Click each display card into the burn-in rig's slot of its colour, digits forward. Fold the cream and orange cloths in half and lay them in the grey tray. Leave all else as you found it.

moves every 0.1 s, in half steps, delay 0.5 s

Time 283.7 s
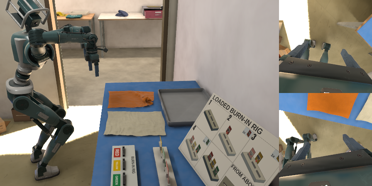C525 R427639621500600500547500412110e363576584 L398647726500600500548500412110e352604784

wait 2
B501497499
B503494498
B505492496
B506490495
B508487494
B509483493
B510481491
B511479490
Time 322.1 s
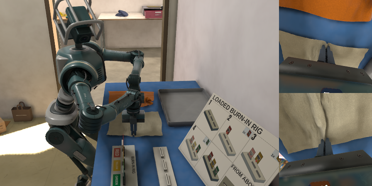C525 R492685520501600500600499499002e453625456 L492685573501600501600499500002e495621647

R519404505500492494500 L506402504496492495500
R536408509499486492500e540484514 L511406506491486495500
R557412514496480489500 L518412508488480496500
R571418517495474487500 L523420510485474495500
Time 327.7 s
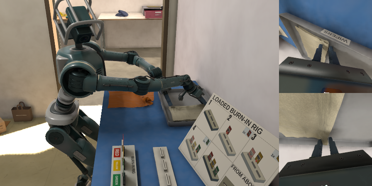C525 R600677592566575510466518593022e501627546 L547679590542581459503544590021e485631676

R436470487524538523500 L419474567525534497500
R434472486527540524500 L416480570527536498500e454466562
R427478484525544524500 L420484573527538498500e451468556
R420484485525546524500 L426486573526540500500e450472552
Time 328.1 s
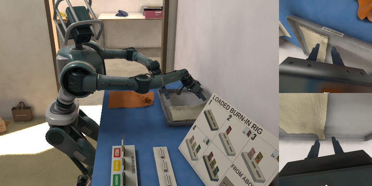C525 R596669594564576509470514595040e502624543 L542669596541582460508540591039e484626681

R412490486523546525500 L432494573524540501500e450478546
R406494486521548526500 L437496573524540501500
R402496488519548525500 L440496571524540501500
R399498491518548523500e495510467 L448496568523540504500
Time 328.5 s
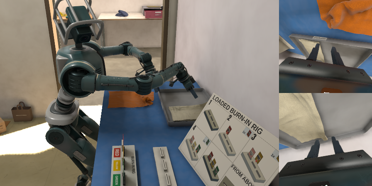C525 R582663592555583507497494600040e504621532 L526663609535588467530523592039e476619694

R395502495516550524500e495508472 L454500562523542504500
R387504498514552524500e495518483 L459502558521542504500
R383506504512552523500e496526495 L462504554519542505500
R383506508512550523500e497520497 L464504551520542507500
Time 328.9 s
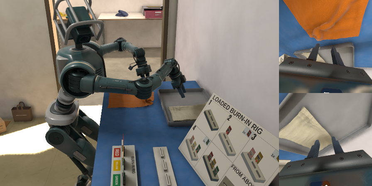C525 R564661589542591505532480593040e503621523 L512662624526593474555508583039e464614704

R382508513509550522500e500500500 L467508546518540508500
R382512517507550523500e504482509 L468510539516540507500
R383518526505550522500e506476519 L468516532516540507500
R385520531502548521500e506486530 L469518525515540509500
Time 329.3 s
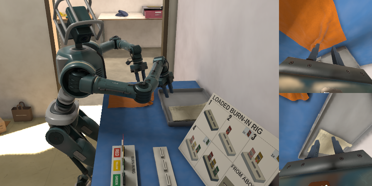C525 R542661588529596503565478573040e503624517 L502661637518597482577498564039e455612710

R390520531502546521500e503502535 L474518521513538510500
R400518530501542519500e504496531 L475516519512534508500
R425512522502532514500e503492523 L480512515509526505500
R450508514501522508500e501496519 L487510510506518504500
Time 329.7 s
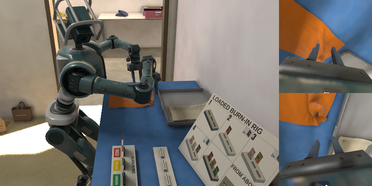C525 R518663591516599501589485544040e502625517 L495663646509599490592495538039e449612713

R475504508500512504500
R491502504501504502500
hold
hold
